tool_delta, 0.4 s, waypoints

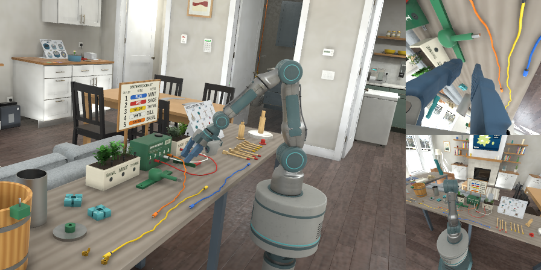R -14 580 1725, -56 83 -3, 50 31 -81, 24. Base. Camera 743, 3 25 97, 99 -11 0

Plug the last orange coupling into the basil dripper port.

R500499500 B499625501
